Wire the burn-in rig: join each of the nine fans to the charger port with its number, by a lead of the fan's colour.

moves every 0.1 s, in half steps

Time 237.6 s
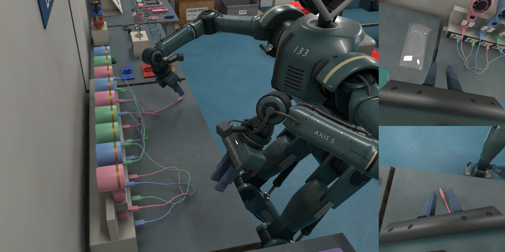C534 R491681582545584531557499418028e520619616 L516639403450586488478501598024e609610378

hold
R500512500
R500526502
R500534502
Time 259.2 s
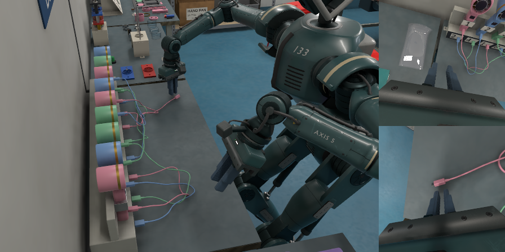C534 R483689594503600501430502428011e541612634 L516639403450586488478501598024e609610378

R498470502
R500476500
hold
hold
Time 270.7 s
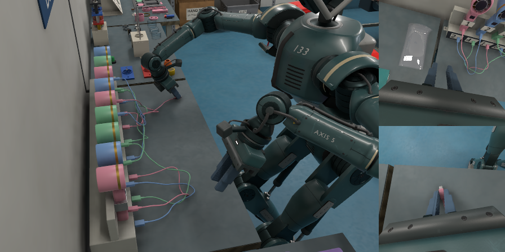C534 R488689589546584528552501414012e519616615 L516639403450586488478501598024e610609378

R500508500
R500510500
R500512500500500500500
hold
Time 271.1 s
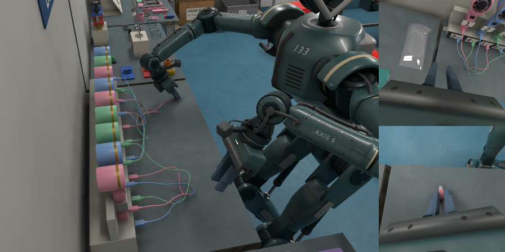C534 R488690589547584527551499414012e519617615 L516639403450586488478501598024e610609378

hold
R502506500500500500490
R502504500
hold
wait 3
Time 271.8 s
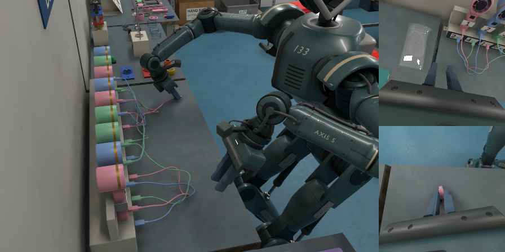C534 R488690589547584527551499414011e519617615 L516639403450586488478501598024e610609378

R500488500500510500500
R500472498500524500500e503484507
R497448495500540500500
R495434493502550500500
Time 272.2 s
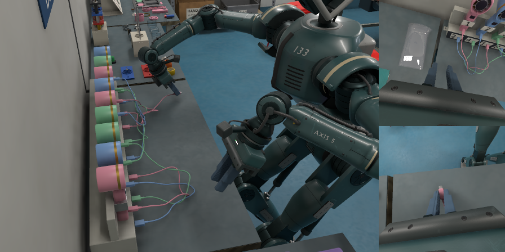C534 R488683588551584517532500405011e520615617 L516639403450586488478501598024e610610378

R493428486502558500500
R491436477500562500500
R490454465500562500500
R487472456500562498500
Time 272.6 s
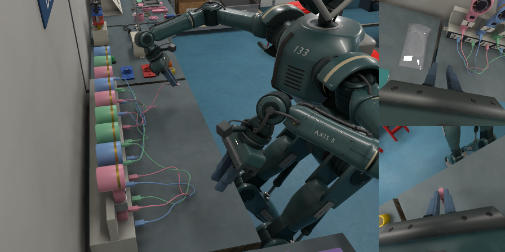C534 R486671582553585495489501401011e522612619 L516639403450586488478501598024e609610378

R486486445500562498500e500494500
R484496437500562500500
R480498434502562502500
R480500434500564500500
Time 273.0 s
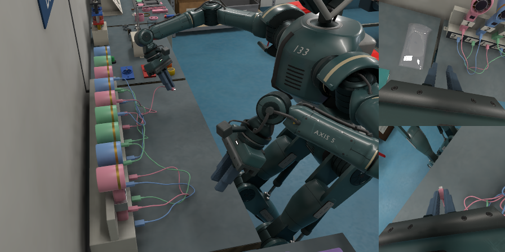C534 R482670569546585474447502415011e522611619 L516639403450586488478501598024e610609378

R478500433500564500500
R480502434500562500500
R478500435500562502500e506494508
R477498437500564502500
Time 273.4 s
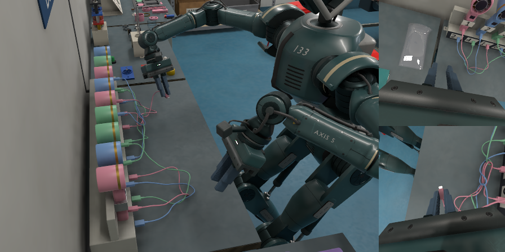C534 R478671556529586457415502447011e523612620 L516639403450586488478501598024e610609378

R477498439500564500500
R477500437500562500500
R477500437500562500500
R477498437500562500500
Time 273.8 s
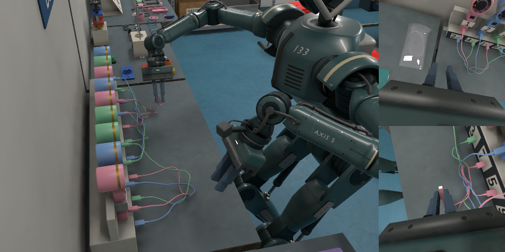C534 R473671543508586450401502489011e524611621 L516639403450586488478501598024e610609378

R477498437500562502500e488486489
R477498437500562502500e484482482
R477498437498562500500e477482474
R479498440498562500500
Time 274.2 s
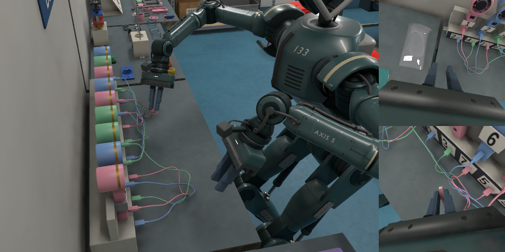C534 R468671530484587453406501533011e520608617 L516639403450586488478501598024e610610378

R479498440500562500500
R479500440500564500500
R479500440498564498500
R480500442498564500500
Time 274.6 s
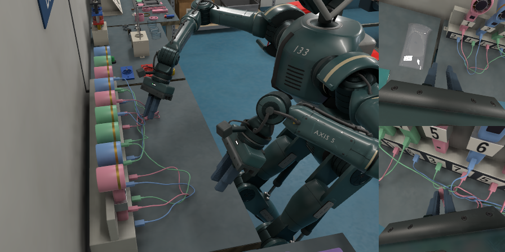C534 R464671518465587465429500571011e513606606 L516639403450586488478501598024e610610378

R480500444500564500500e460492417
R481500447500562500500
R484500455500560500500
R485502466500554500500
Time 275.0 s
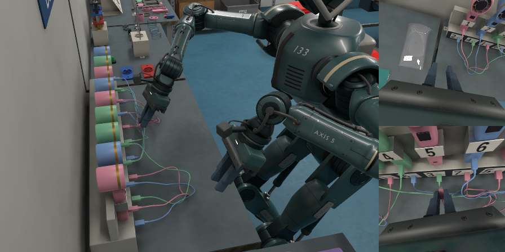C534 R460671508452587484466498594011e505605589 L516639403450586488478501598024e609610378

R482500471500536500500
R481500475500516500500
R487502485
hold
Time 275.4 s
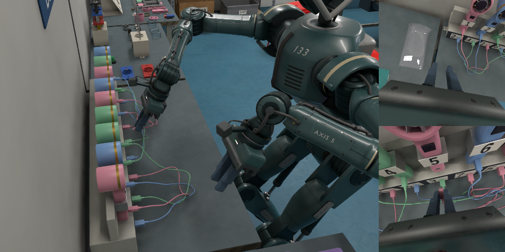C534 R457671503451586490477498597011e503606580 L516639403450586488478501598024e609610378

hold
hold
R484496498500502500500
R470492495500502502500
R461490493e498494483
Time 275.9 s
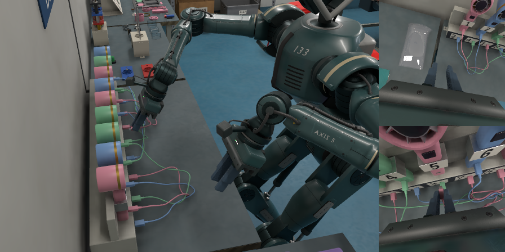C534 R454670503450586490477498597011e503606578 L516639403450586488478501598024e610610378

R461490493500500502500e498496483
R468492495e499496487
R478498497
R482500496
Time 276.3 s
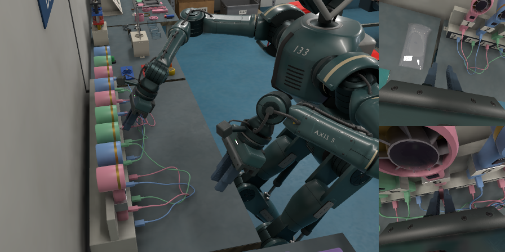C534 R447669502449586490477498597011e502605575 L516639403450586488478501598024e610610378

R482502496
R479500495
R474500496
R476500497
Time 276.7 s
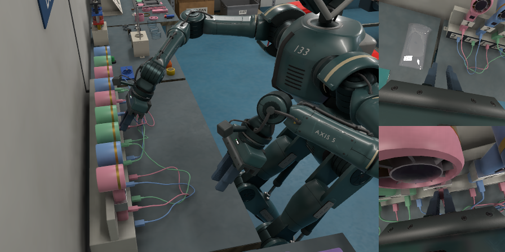C534 R445669501451587491477498597011e502606573 L517639403450586488478501598024e610610378

R482500498
R492500500
R502500502
R503500503
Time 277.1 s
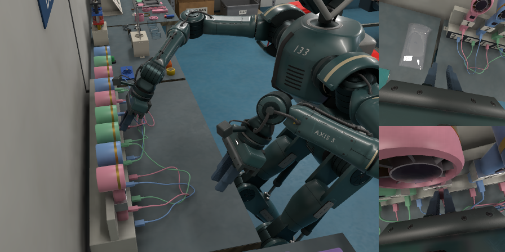C534 R445669501450586490477498597011e502606574 L516639403450586488478501598024e610610378

R504500501
hold
hold
R504500501500500500512
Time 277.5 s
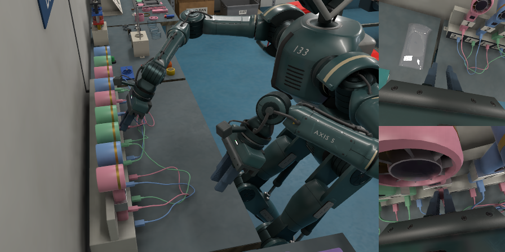C534 R445669501449586490477498597011e502606574 L516639403450586488478501598024e610610378

hold
hold
hold
R505490503 L492502506500500500504
